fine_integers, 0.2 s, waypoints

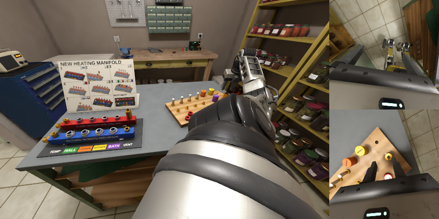R 27 -814 105, 11 -26 -96, -93 -37 0, 42. L 305 264 318, 0 0 -100, 0 -100 0, 110. Base. Head -62 38. Camera 80 -76 427, 37 -69 -62, -88 -47 0
2695,-81417,10474,24575,-16598,3546,4162,30534,26433,31817,31411,6,13,11000,0,0,0,-10811,6692

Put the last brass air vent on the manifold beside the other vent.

1655,-82850,9854,24142,-16902,3594,4162,30543,26433,31819,31417,3,8,11000,-1,3,1,-10806,6692
